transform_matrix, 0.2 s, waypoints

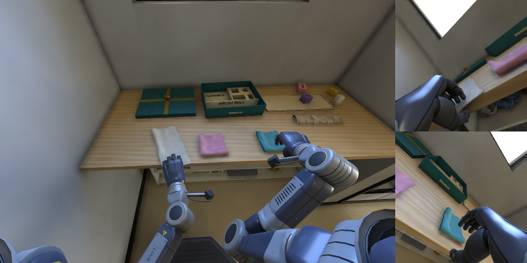R 418 -338 948, 24 -19 -95, 96 -7 26, 50, tips 15 14 125, 21 79 125, 4 80 125, -13 79 122, -27 82 109. L 437 63 843, 64 11 -76, -75 -13 -65, 23, tips 15 -29 124, 21 -67 125, 4 -67 125, -12 -64 122, -28 -66 109. Base. Camera 111 -5 1415, 67 -4 -74, -5 -100 0
right matrix: 0.113 0.963 0.245 0.418 0.979 -0.066 -0.193 -0.338 -0.169 0.261 -0.950 0.948; gripper: 0.050; thumb: 0.015 0.014 0.125; index: 0.021 0.079 0.125; middle: 0.004 0.080 0.125; ring: -0.013 0.079 0.122; little: -0.027 0.082 0.109
left matrix: 0.173 -0.752 0.636 0.437 -0.985 -0.134 0.109 0.063 0.003 -0.645 -0.764 0.843; gripper: 0.023; thumb: 0.015 -0.029 0.124; index: 0.021 -0.067 0.125; middle: 0.004 -0.067 0.125; ring: -0.012 -0.064 0.122; little: -0.028 -0.066 0.109
base: 0.000 0.000 0.000

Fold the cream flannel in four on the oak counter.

right little: -0.027 0.081 0.109
left matrix: 0.173 -0.753 0.635 0.436 -0.985 -0.134 0.109 0.063 0.003 -0.645 -0.765 0.844; gripper: 0.016; thumb: 0.015 -0.032 0.124; index: 0.021 -0.062 0.125; middle: 0.004 -0.062 0.125; ring: -0.012 -0.061 0.122; little: -0.028 -0.062 0.109
